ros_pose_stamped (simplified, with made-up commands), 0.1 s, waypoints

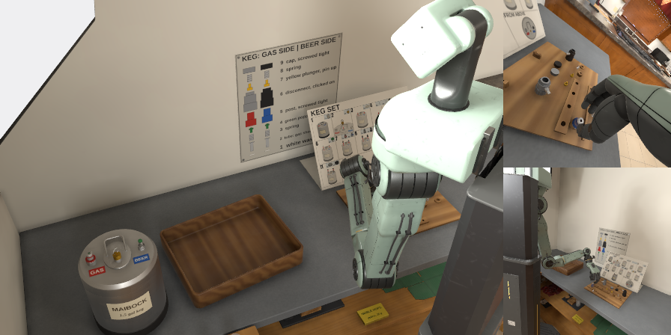R 294 -421 838, 0 0 -100, -63 -78 0, 35, tips 19 29 148, 31 83 150, 8 83 150, -14 48 80. Base. Camera -234 819 2115, 51 -58 -64, -76 -64 -3
pose: {position: {x: 0.2938, y: -0.4215, z: 0.8383}, orientation: {x: 0.943, y: -0.333, z: 0.000, w: 0.001}}
gripper: {position: 0.0346}
thumb: {thumb_x: 0.0188, thumb_y: 0.0292, thumb_z: 0.1485}
index: {index_x: 0.0307, index_y: 0.0829, index_z: 0.1499}
middle: {middle_x: 0.0080, middle_y: 0.0829, middle_z: 0.1498}
ring: {ring_x: -0.0136, ring_y: 0.0482, ring_z: 0.0797}
base: {forward: 0.0000, left: 0.0000, turn_left: 0.000}

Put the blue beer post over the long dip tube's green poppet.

pose: {position: {x: 0.2909, y: -0.4190, z: 0.8003}, orientation: {x: 0.943, y: -0.333, z: 0.000, w: 0.001}}
gripper: {position: 0.0345}
thumb: {thumb_x: 0.0190, thumb_y: 0.0291, thumb_z: 0.1484}
index: {index_x: 0.0311, index_y: 0.0815, index_z: 0.1498}
middle: {middle_x: 0.0073, middle_y: 0.0828, middle_z: 0.1491}
ring: {ring_x: -0.0136, ring_y: 0.0482, ring_z: 0.0798}
base: {forward: 0.0006, left: 0.0000, turn_left: 0.000}
